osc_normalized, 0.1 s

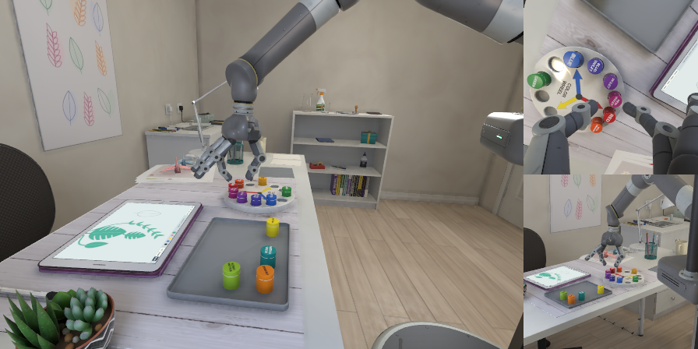R 733 124 97, 4 4 -100, 62 79 5, 42, tips 0 -34 176, 30 124 158, 0 31 178, -30 124 158. Base. Camera 323 730 323, 46 -84 -30, -87 -49 3

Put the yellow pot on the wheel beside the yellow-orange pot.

[-0.119, 0.079, 0.001, 0.000, -0.006, 0.055, 0.45, 0.000, 0.000, 0.000, 0.000, 0.000, 0.000, 0.000, 0.000, 0.000, 0.000, 0.000, 0.000, 0.000, 0.000, 0.000]
